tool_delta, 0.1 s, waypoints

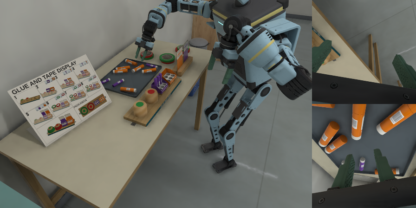R -128 724 1353, -38 88 -29, 89 26 -39, 35. L 248 527 827, -19 98 -7, 32 -1 -95, 110. Base. Camera 833, -2 64 77, 100 3 0

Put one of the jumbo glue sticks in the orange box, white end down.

R551501506494503533500 L500500500500499500500 B500501500
